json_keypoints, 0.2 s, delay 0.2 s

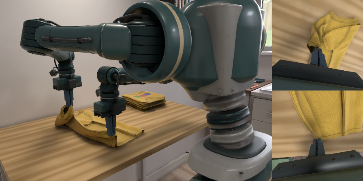R 304 163 860, 0 1 -100, 13 -99 -1, 3. L 568 200 917, 0 1 -100, 10 -99 0, 2. Base. Camera -305 561 1186, 74 -63 -23, -65 -76 -2
{"right": {"points": [304.7, 162.8, 980.2, 302.7, 174.8, 860.3, 305.6, 152.0, 860.1]}, "left": {"points": [568.0, 199.4, 1037.0, 569.5, 188.9, 916.9, 567.2, 211.2, 917.0]}, "base": [0.0, 0.0, 0.000]}

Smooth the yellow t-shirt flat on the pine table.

{"right": {"points": [305.0, 158.6, 980.3, 302.9, 171.4, 860.3, 306.0, 146.9, 860.2]}, "left": {"points": [568.6, 190.9, 1036.2, 570.5, 179.9, 916.1, 568.8, 203.9, 916.3]}}
